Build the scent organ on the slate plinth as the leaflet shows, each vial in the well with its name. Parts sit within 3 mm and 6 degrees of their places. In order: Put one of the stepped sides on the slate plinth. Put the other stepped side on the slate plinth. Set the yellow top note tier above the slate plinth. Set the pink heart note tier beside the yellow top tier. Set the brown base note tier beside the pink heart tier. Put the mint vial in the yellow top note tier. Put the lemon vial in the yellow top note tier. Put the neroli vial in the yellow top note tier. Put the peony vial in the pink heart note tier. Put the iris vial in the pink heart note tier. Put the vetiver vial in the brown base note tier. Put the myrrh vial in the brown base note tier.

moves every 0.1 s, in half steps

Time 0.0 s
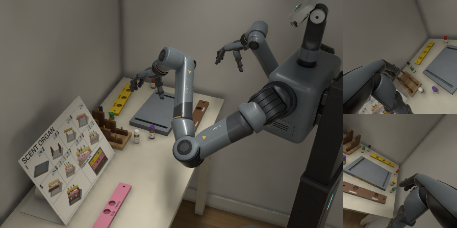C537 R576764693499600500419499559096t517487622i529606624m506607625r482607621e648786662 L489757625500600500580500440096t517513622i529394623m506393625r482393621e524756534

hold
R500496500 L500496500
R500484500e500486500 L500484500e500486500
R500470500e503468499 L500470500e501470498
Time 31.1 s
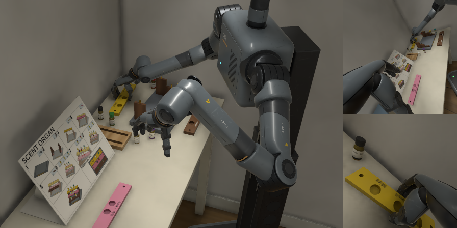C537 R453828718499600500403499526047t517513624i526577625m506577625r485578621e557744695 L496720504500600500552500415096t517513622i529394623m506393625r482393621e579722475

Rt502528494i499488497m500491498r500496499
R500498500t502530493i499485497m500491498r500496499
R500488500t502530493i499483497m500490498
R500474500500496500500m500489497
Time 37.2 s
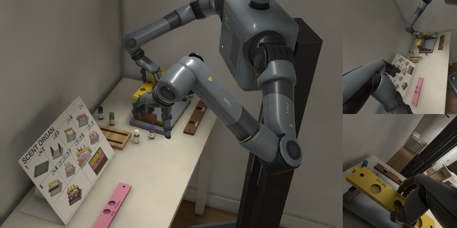C537 R488792696499600499592501460044t517516624i526576625m506576625r485577621e542704711 L496703504500600500552500415096t517513622i529394623m506393625r482393621e579705474

R503508499
R502510496
R501510498
R501510498
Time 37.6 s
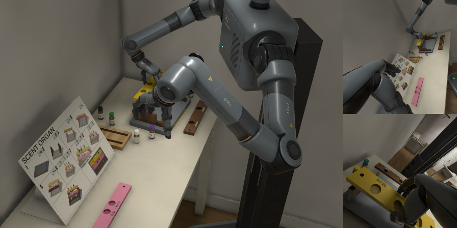C537 R488794696499600499592501461044t517516624i526576625m506576625r485577621e541705710 L496703504500600500552500415096t517513622i529394623m506393625r482393621e579705474

R501510498
R500510500
R499510502
R500510500
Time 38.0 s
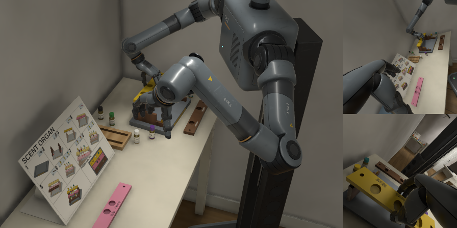C537 R488797696499600499592501461044t517516624i526576625m506576625r485577621e541706709 L496703504500600500552500415096t517513622i529394623m506393625r482393621e579705474

R500510500
R500510500
R501508498
R501504498
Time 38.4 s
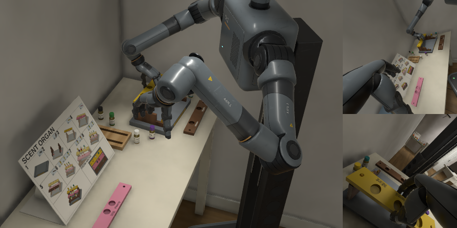C537 R488799696499600499592501461044t517516624i526576625m506576625r485577621e540708708 L496703504500600500552500415096t517513622i529394623m506393625r482393621e579705474

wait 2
Rt501517497i500491498m500494498r500498500
R500500500t500502500i500499500m500499500r500499500
R500498500t500499500i500501500m500501500r500501500
R500496500t500499500i500502500m500502500r500502500
R500490500t500499500i500502500m500502500r500503500
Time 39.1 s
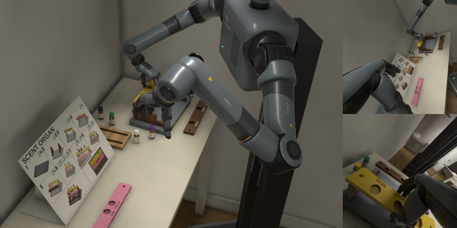C537 R488798696499600499592501461049t517513624i526578625m506578625r485578621e540708708 L496703504500600500552500415096t517513622i529394623m506393625r482393621e579705474

R500478500t500498500i500503500m500503500r500503500
R500450500497506501500t500493500i501507500m500507500r499508500
R499420497495514502500t500493500i501508500m500508500r499508500
R496396490493528501500
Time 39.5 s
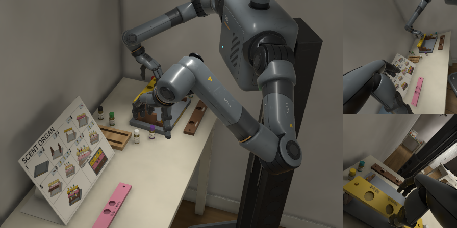C537 R488788695498600498590501456060t517508624i527584625m506584625r484585621e543702712 L496703504500600500552500415096t517513622i529394623m506393625r482393621e579705474

R489380480488542502500t500498500
R481382464485552505500e531436528
R471388446484558506500
R461404427483562508500
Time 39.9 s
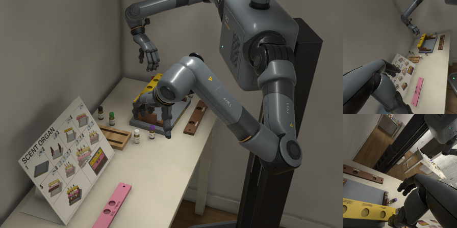C537 R483760686490599490564498423065t517506624i527587625m506587625r484587621e551688718 L497703504500600500552500415096t517513622i529394623m506393625r482393621e579705474

R455420411485564511500
R448440398486562512500
R444458392488558512500
R442474395490552513500e494508498
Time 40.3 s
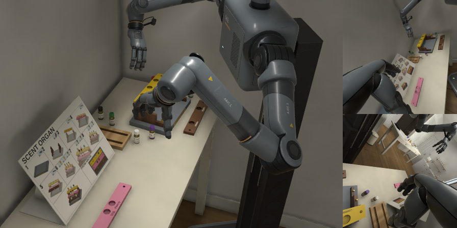C537 R473749666479597488529495405065t517506624i527587625m506587625r484587621e555687719 L497703504500600500552500415096t517513622i529394623m506393625r482393621e579705474

R446486406493542512500e482504497
R459494428494528508500e482506497
R474496454495516507500e484508496
R488500477e494502500
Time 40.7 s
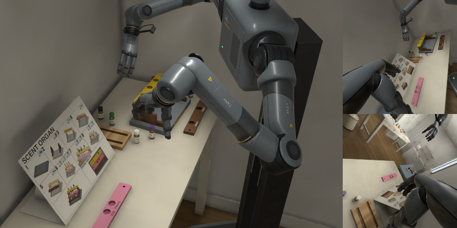C537 R464747650471595490507492401065t517506624i527587625m506587625r484587621e551688718 L496704504500600500552500415096t517513622i529394623m506393625r482393621e579705474

Re498502499
hold
hold
hold
hold
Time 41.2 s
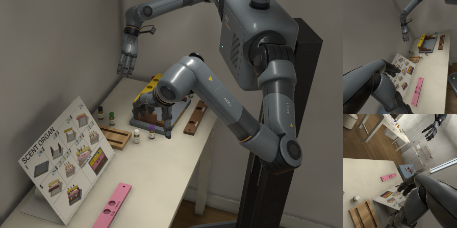C537 R464747650470595490507492401065t517506624i527587625m506587625r484587621e550688718 L497703504500600500552500415096t517513622i529394623m506393625r482393621e579705475

Ri500501500m500499500
Rt500496500i501505501m500488496r501493499
Rt500489500i501512500m500467480r502473490
Rt500484499i502515499m500461462r503456467
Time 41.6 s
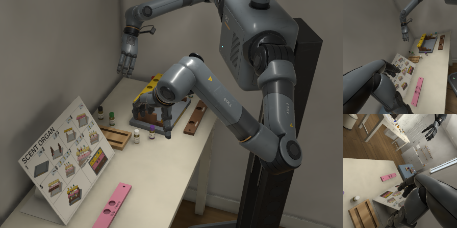C537 R464747650470595490507492401064t517502624i528593626m506573619r485578619e550688718 L496703504500600500552500415096t517513622i529394623m506393625r482393621e579705475

Rt500485498i501513498m500471460r502462451
Rr501480457
Rr500496477
Rm500499494r500500492
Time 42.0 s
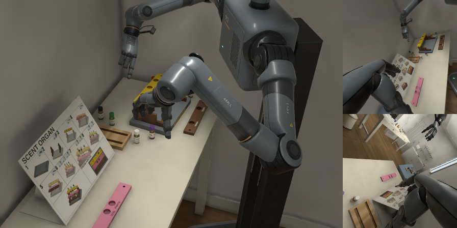C537 R464747650470595490507492401071t517488622i529606624m506544580r487540569e550688718 L496703504500600500552500415096t517513622i529394623m506393625r482393621e579705475

Rm500500495
B500500503
B500500513
B500500529
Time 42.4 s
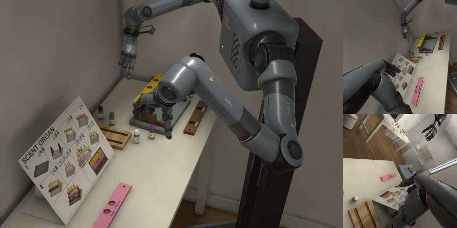C537 R463747649470595489508492401071t517487622i529606624m506544575r487540567e549688718 L498703503500600500553500415096t517513622i529394623m506393625r482393621e580705474

R499498497 L502500496 B500500545
R500498494 B500500556
B500500564
L503500497 B500500570
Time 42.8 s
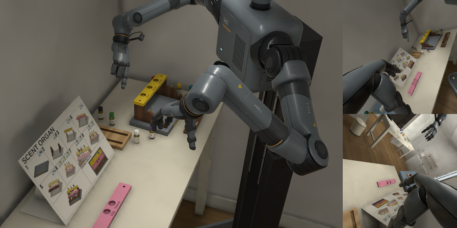C537 R456747628472595485524492403071t517487622i529606624m506544575r487540567e530688710 L514703489500600500566500425096t517513622i529394623m506393625r482393621e600705475

R500500500 B500500574
B500500573
B500500568
L500500500 B500500561
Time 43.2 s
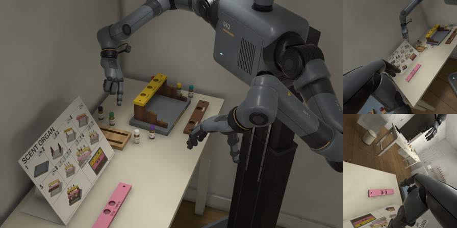C537 R453747598476595479544492411071t517487622i529606624m506544575r487540567e507688695 L539703476500600500580500441096t517513622i529394623m506393625r482393621e626705480

B500500552
B500500540
B500500526
R498500504 L497498503
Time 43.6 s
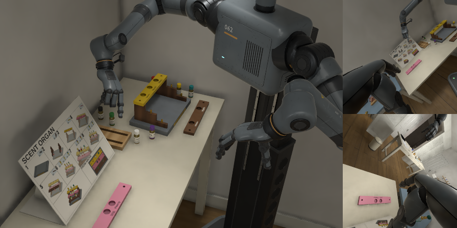C537 R454747581479595477555492417071t517487622i529606624m506544575r487540567e495688683 L555703470500600500587500451096t517513622i529394623m506393625r482393621e641705486

R498500506
L497500503
hold
L500500500
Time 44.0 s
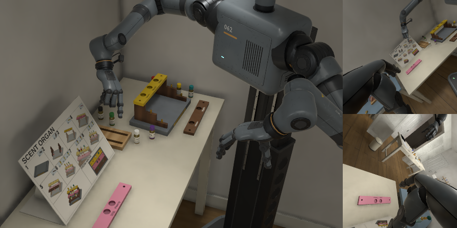C537 R453747581479595477555492417071t517487622i529606624m506544575r487540567e495688683 L554703471500600500587500451096t517513622i529394623m506393625r482393621e641705486

hold
hold
hold
hold
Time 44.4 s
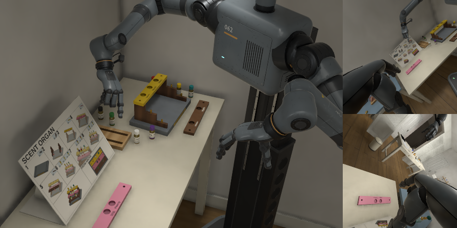C537 R454747581479595477555492417071t517487622i529606624m506544575r487540567e495688684 L555703470500600500587500451096t517513622i529394623m506393625r482393621e641705486

R500486500500502500500t500502501i500498501
R500468496499506502500t500507502i499492502
R501444483497512503500t500511501i499488501
R502430464497518503500t500510501i499489501
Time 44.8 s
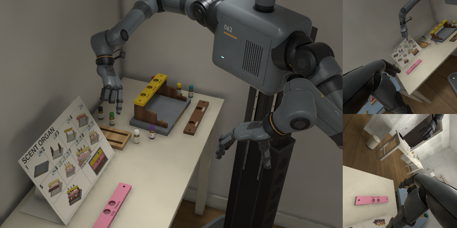C537 R453740580477594476551491415061t517493623i528598625m506544575r487540567e496686685 L554703470500600500587500451096t517513622i529394623m506393625r482393621e641705486

R503456436496524505500t500512500i499490499
R502492414495526507500t500512500i499489500
R499518415496524505500t500512500i499489500
R501532426496522505500t500512500i499488500
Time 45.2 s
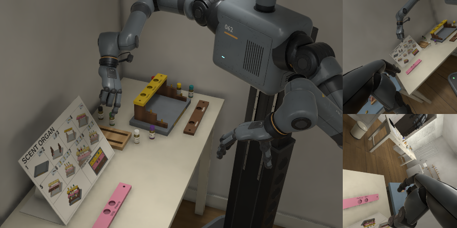C537 R454736564470593479535491407040t517508624i527584625m506544575r487540567e488685678 L555703470500600500587500451096t517513622i529394623m506393625r482393621e641705486

R502544438495520507500t500511500i499488500
R505554446495522507500t500510500i499488500
R506562450495524507500t500508500i500495500
R507572453494526508500t500507500i500494500
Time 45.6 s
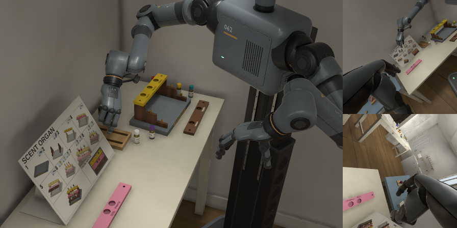C537 R454747552464592482519489403021t517520624i526571625m506544575r487540567e488703669 L554703470500600500587500451096t517513622i529394623m506393625r482393621e641705486

R506584455496528509500t500500499i500495499
R506596459498532510500t501509498i499485496m500500498r500500498
R504602465498534510500t500503500i500499500m500500499r500500501
R507608468498534510500t500507499i499495499r500500499
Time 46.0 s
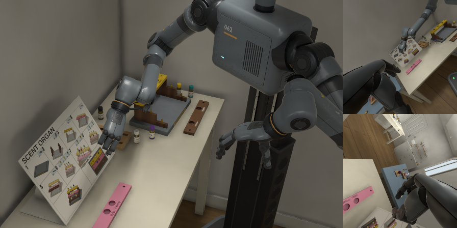C537 R454763544456589489500487401011t517525623i525562623m506544574r487540566e501726657 L554703470500600500587500451096t517513622i529394623m506393625r482393621e641705486

R507612473500534511500t499498501i500507502m500500501r500500501
R507616479500534511500t499498501
R506614481500532511500t500498501
R506610485500530511500
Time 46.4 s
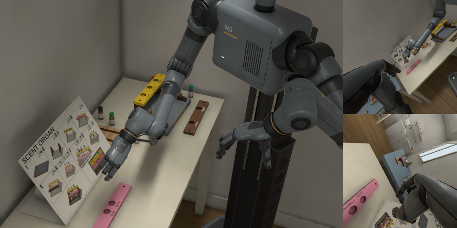C537 R453790539449586502472486405014t516525624i525567625m506544575r487540566e520740641 L555703470500600500587500451096t517513622i529394623m506393625r482393621e641705486

R507608490502526510500e545518434
R507602494503522508500e499504452
R503584497501516507500e474496465
R503568499498512504500e476494470
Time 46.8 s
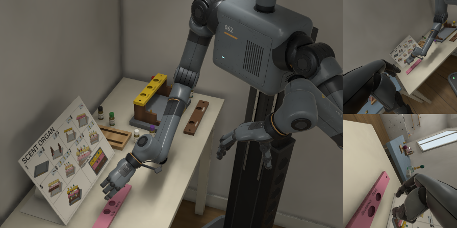C537 R454811537445583513457485411014t517525624i525568625m506544575r487540567e523742629 L555703470500600500587500451096t517513622i529394623m506393625r482393621e641705486

R500548500499510502500e482496475
R502530501e485498483
R502514501500502500500
hold
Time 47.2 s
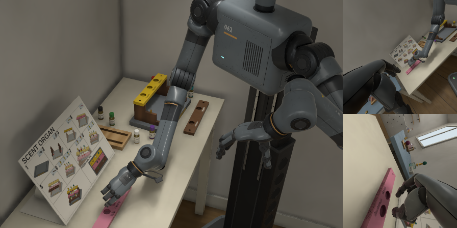C537 R454818538445582515453485413014t517525624i525568625m506544575r487540567e520742625 L554703470500600500587500451096t517513622i529394623m506393625r482393621e641705486

hold
hold
hold
hold
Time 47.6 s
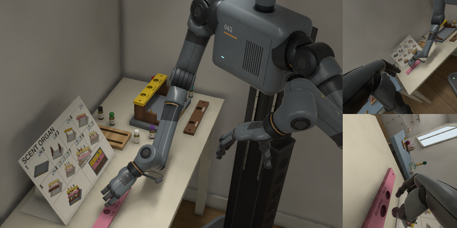C537 R455819538445582515453485413014t517525624i525568625m506544575r487540567e520742625 L554703470500600500587500451096t517513622i529394623m506393625r482393621e641705486

R498506499
R499516497
R501528498
R500536500
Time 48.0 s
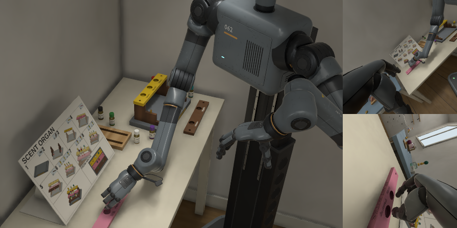C537 R455823537445582515453485413014t517525624i525568625m506544575r487540567e519741623 L555703470500600500587500451096t517513622i529394623m506393625r482393621e641705486

R499532502
R500522500
R500512500
hold
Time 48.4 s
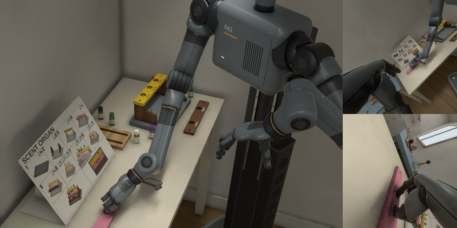C537 R454827537445582515453485413014t517526624i525568625m506544575r487540567e518740619 L555703470500600500587500451096t517513622i529394623m506393625r482393621e641705486

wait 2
Rt500499500
hold
Rt500505500i499495500
hold
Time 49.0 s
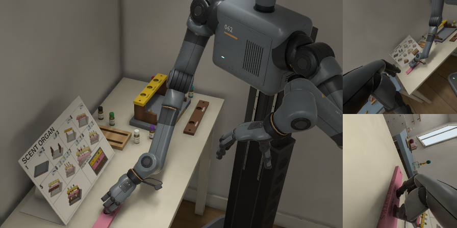C537 R454827537445582515453485413011t516527624i525565625m506544575r487540567e518740619 L555703470500600500587500451096t517513622i529394623m506393625r482393621e641705486

Ri499495500
Rt501504500i500495500
Rt501504500i500497500
Rt500504500i500500499
Rt500502499i499496499
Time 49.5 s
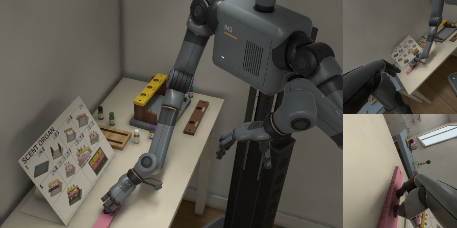C537 R454827537445582515453485413005t517532624i525563625m506544575r487540567e518740619 L555703470500600500587500451096t517513622i529394623m506393625r482393621e641705486

Rt500505498i499492497m500500498r500500498
Rt501509497i499487496m500500497r500500497
hold
Ri499490497m500500497r500500497
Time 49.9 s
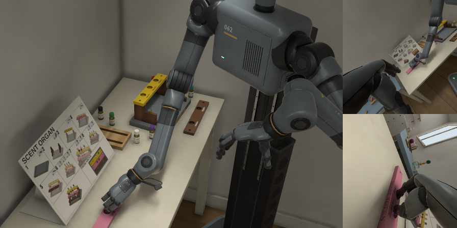C537 R454827537445582515453485413004t516532623i525560624m506544572r487540564e518740619 L554703470500600500587500451096t517513622i529394623m506393625r482393621e641705486

Rm500500497r500500497
Ri499491497m500500497
Rt502510497m500500497r500500497
hold
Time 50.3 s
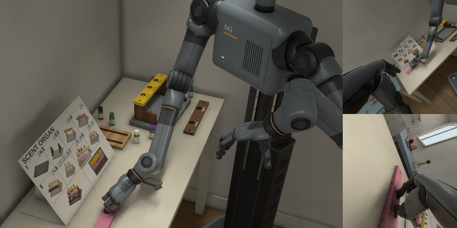C537 R454827537445582515453485413003t516532623i525560625m506544568r487540560e518740619 L555703470500600500587500451096t517513622i529394623m506393625r482393621e641705486

R500494500m500500497r500501497
R501484498
R502470501m500500497r500501498
R502454501500498500500
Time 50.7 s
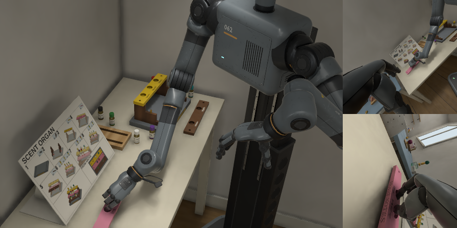C537 R455823537445582515453485413003t516532623i525560625m506544565r487541558e519741622 L554703470500600500587500451096t517513622i529394623m506393625r482393621e641705486

R502434501500496500500
R500412500500494500500m500501499r500501499
R499400502500494500500e504500547
R499398502500492500500
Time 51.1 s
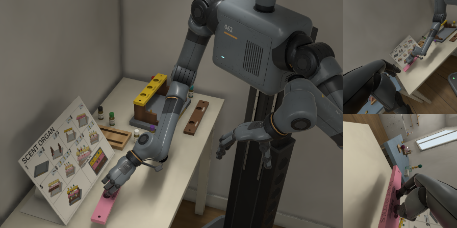C537 R454806537445582513457484411004t516532623i525560625m506545564r487542557e522742632 L555703470500600500587500451096t517513622i529394623m506393625r482393621e641705486

R497400501500492500500
R497398503500492500500
R497396503500490500500
R496398505501490498500e465484531
